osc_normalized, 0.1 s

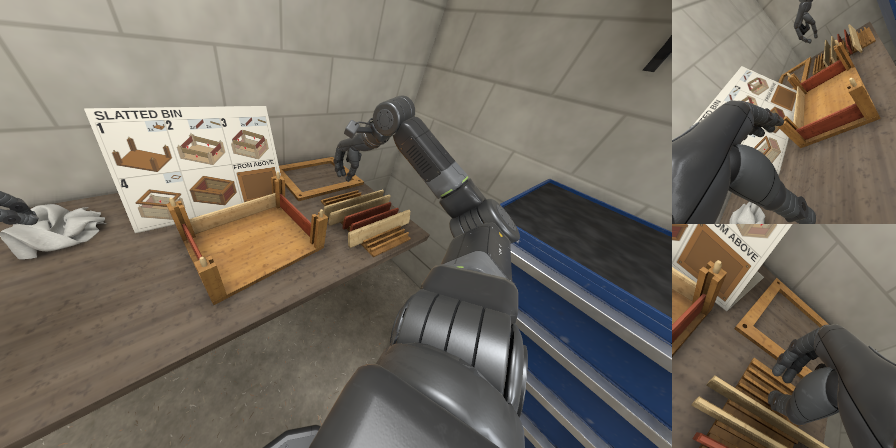R 419 -599 156, 0 0 -100, 95 -30 0, 16, tips 15 31 124, 23 62 125, 6 62 125, -10 40 66, -21 39 60. L 578 22 213, 1 -35 -94, -2 94 -35, 96, tips 15 12 123, 21 -106 124, 4 -106 125, -13 -107 122, -28 -104 102. Base. Head -54 36. Camera 125 -73 476, 37 -66 -65, -80 -58 13

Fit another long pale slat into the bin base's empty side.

[-0.040, -0.098, -0.091, 0.008, 0.007, -0.018, 0.67, 0.000, 0.000, 0.000, 0.000, 0.000, 0.000, 0.000, 0.000, 0.000, 0.000, 0.000, 0.000, 0.000, 0.000, 0.000, 0.000, 0.000, 0.000, 0.000, 0.000, 0.000, -1.00, 0.000, 0.000, 0.000, 0.000, 0.000, 0.000, 0.000, 0.000, 0.000, 0.000, 0.000, 0.000, 0.000, 0.000, 0.000, 0.000, 0.000, 0.000, 0.000, 0.000]
